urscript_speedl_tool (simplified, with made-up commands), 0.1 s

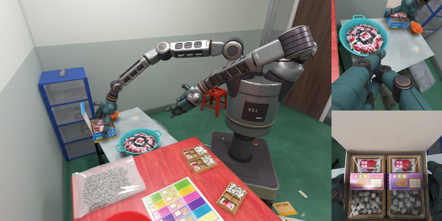R -517 821 1221, -41 89 -20, -43 0 90, 202, tips 0 -119 231, 37 115 234, 0 115 234, -37 118 233. L 50 616 1130, -74 66 11, -14 -32 94, 0, tips 0 -27 228, 37 -15 249, 0 -49 253, -37 -15 249. Camera 890, 0 49 87, 100 1 0

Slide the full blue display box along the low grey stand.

right: speedl(in_tool([0.000, 0.000, 0.000, 0.00, 0.00, 0.00]), a=5)
right: rq_move(0)
right: set_thumb([0.000, -0.040, -0.013])
right: set_index([0.000, -0.045, 0.003])
right: set_middle([0.000, -0.045, 0.003])
right: set_ring([0.000, 0.000, 0.000])
left: speedl(in_tool([0.000, 0.000, 0.000, 0.00, 0.00, 0.00]), a=5)
left: rq_move(255)
left: set_thumb([0.000, 0.010, 0.010])
left: set_index([0.000, 0.000, 0.000])
left: set_middle([0.000, -0.108, 0.010])
left: set_ring([0.000, 0.000, 0.000])
